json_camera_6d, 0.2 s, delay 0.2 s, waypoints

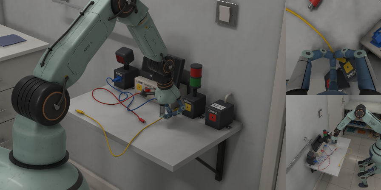R 110 78 1835, 18 76 62, 60 -59 54, 4, tips 0 -9 132, 10 6 134, -9 4 133. Base. Camera 1666, 1 -90 -43
{"arm": {"position": [0.110, 0.078, 1.835], "rotation": [-0.777, -0.276, 0.565, 0.602, -0.590, 0.539], "gripper": 0.004, "thumb": [0.000, -0.009, 0.132], "index": [0.010, 0.006, 0.134], "middle": [-0.009, 0.004, 0.133]}, "base": [0.000, 0.000, 0.000]}

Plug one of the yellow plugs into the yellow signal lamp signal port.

{"arm": {"position": [0.116, 0.075, 1.830], "rotation": [-0.778, -0.273, 0.566, 0.615, -0.515, 0.597], "gripper": 0.002, "thumb": [0.000, -0.008, 0.132], "index": [0.007, 0.004, 0.132], "middle": [-0.007, 0.005, 0.132]}, "base": [0.001, 0.000, 0.000]}
